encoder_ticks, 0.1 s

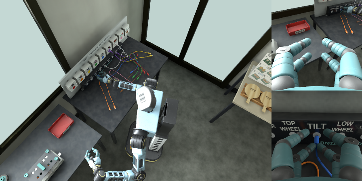R joints 1 17 1 91 -33 -25 142, 610 -399 66, 91 -33 -23, -34 -94 0, 28, tips 19 -23 131, 19 21 131, -19 7 131, -19 -10 132. L joints -19 38 48 119 104 -85 41, 402 359 254, 59 -69 -42, -76 -65 0, 22, tips 19 19 131, 19 -19 131, -19 -19 131, -19 19 131. Torso joints 663. Base. Camera 64 518 1731, 8 -45 -89, -98 -22 3
2059,2242,2057,3089,1673,1762,3661,28,19,-23,131,19,21,131,-19,7,131,-19,-10,132,1834,2485,2597,3403,3236,1083,2517,22,19,19,131,19,-19,131,-19,-19,131,-19,19,131,663,0,0,2048

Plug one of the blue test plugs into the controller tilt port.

2080,2242,2057,3063,1672,1771,3661,28,19,-23,131,19,21,131,-19,-8,124,-19,7,124,1835,2486,2596,3402,3236,1084,2518,22,19,19,131,19,-20,131,-19,-19,131,-19,20,131,663,0,0,2048
